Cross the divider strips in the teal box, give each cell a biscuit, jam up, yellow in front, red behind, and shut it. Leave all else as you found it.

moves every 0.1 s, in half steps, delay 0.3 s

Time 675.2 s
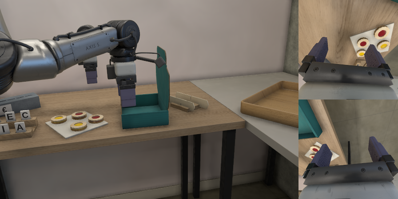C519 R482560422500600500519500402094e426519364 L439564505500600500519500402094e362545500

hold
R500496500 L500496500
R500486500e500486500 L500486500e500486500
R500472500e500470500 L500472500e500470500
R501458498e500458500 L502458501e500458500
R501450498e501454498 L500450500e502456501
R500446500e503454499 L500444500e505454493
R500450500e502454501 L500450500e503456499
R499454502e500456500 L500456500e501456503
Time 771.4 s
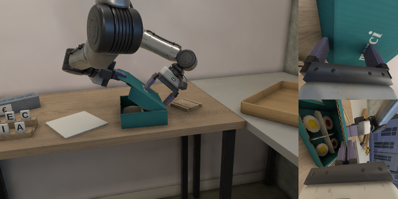C519 R475556476584529546531405504002e479511396 L503578485431572490429430491090e469506519

R500514500508500439500e441502561
R498512499506500455500e456500556
R501506498503500475500e476500536
R501502498501502492522
R501498498498502512500
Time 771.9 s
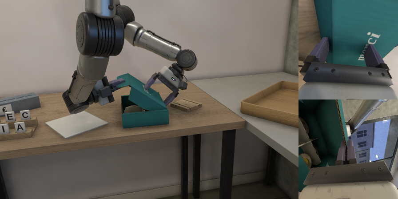C519 R474560477585475546474404497002e469512410 L503578485431572490429430491090e469506519

R500494500496500528500
R498490499495500541500
R499490497495500547500
R498490499495500547500
R496490499495500543500
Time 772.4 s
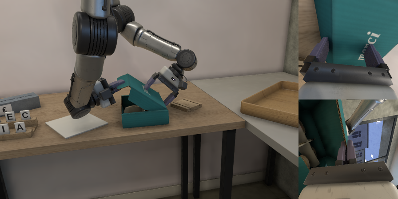C519 R474560477586478546477403497009e467512406 L503578485431572490429430491090e469505519

R480492497494500534500
R463492495498500527500
R456490497512510530500
R460490498530526541500
R478490502545540546500
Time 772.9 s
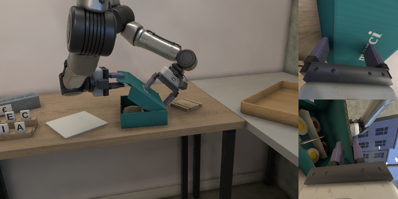C519 R472557476588512546513401502024e466509394 L503578485431572490429430491090e469505519

R495492507557550547500
R507494509562556546500
R507496509562558546500e472498517
R505496510564556547497
R502494511564556547500
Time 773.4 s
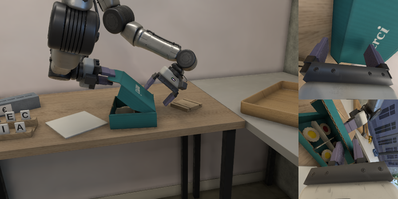C519 R466555476590533527542418461024e456508396 L503578485431572490429430491090e469505519

R505494510565558548500
R507494509566560546500
R509496505559556537490
R508498501550552527490
R507500494536542513490
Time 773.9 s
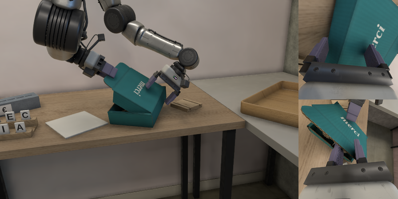C519 R466554479580559511539464415031e450506398 L504576483430571490430430491091e471505518

hold
L478528524504502495506
R507500488517530496500
hold
hold
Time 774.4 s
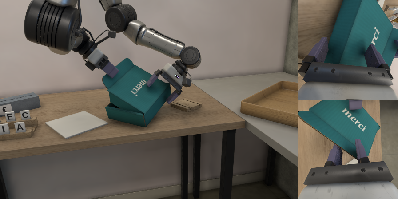C519 R466553482566574513527494404035e447505396 L505575482430570489430429491093e472504518

hold
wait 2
R507500488511526489500e496500505
R506502485504520484500
R508502484501514481500
R511502483499510480500 L483526522
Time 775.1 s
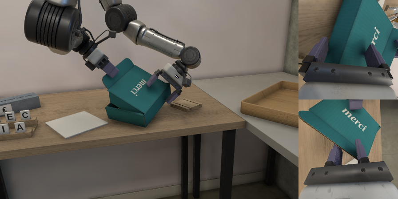C519 R466553482566574513527493404035e448505396 L505575482429570489431429491093e472505518

R513502483497508480500
R512502485496504477500
R514500486496502477500
R513500488495500479500
R512500490495498479500
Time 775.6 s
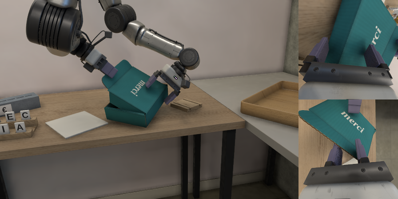C519 R465554481572569511532481407035e448506397 L504576483429569490431428489091e471505518

R512502490494496481500
R510502491494494481500 L492514510500502496510
R510502491494494483500
R509502493499498487500 L493512508
hold
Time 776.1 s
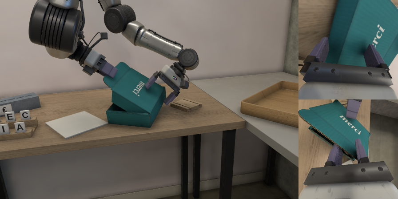C519 R466554479578561511538466414035e449506397 L504577484430571490430429490090e471505518

L491510507500502496496
hold
L491510507499502497500
hold
hold
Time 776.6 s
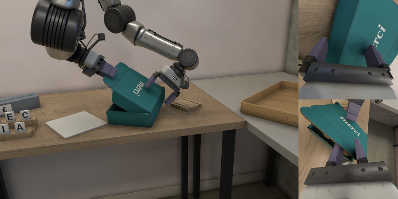C519 R466554479581558512541461417032e450506397 L504577484430571490430430490094e471505519

L493510508
hold
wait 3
R510500495501500492500
R513500494493492489500
R515500495490488486500
